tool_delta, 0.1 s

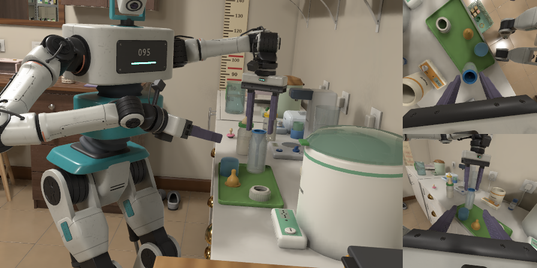R 31 301 1156, 72 32 62, 65 0 -76, 80. L 198 309 1298, -1 100 -1, -89 0 45, 57. Base. Camera 453, 1 25 97, 100 -6 0

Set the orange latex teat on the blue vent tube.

L503501490 B500500500
